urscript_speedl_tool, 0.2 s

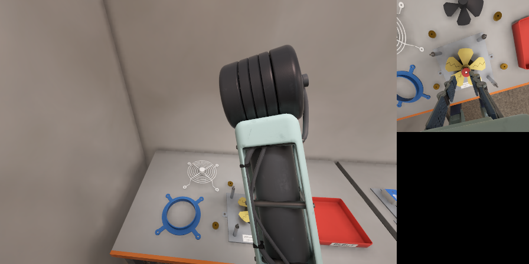R 240 618 388, 0 100 -1, 99 0 -14, 39. Base. Camera 1575, 0 59 81, 100 0 0

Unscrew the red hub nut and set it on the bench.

speedl(in_tool([0.007, 0.036, 0.064, 0.00, -0.01, 1.18]), a=5)
rq_move(183)
set_base([0.000, 0.000, 0.00])
